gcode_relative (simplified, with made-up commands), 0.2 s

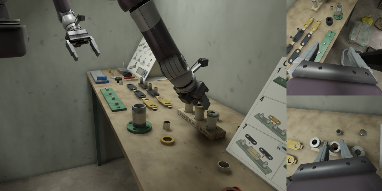R 594 -447 82, 72 2 -69, 3 -100 0, 36. L 403 32 219, 7 -68 -73, -99 1 -10, 94. Base. Camera -12 -846 347, 61 72 -32, 76 -65 0

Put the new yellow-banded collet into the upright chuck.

T1 G91 G1 X0.1 Y0.0 Z6.3 A-0.1 B-0.1 C-0.1 S25.9
